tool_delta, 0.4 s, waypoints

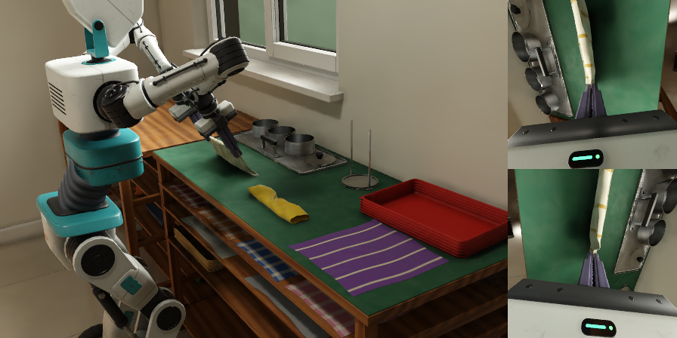R -89 616 1787, 40 89 22, 77 -46 44, 2. L -197 617 1981, 40 89 22, -78 46 -43, 2. Base. Camera 702, -2 35 94, 100 5 0

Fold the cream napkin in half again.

R500454511480499500498 L500545510520500500498 B500500500
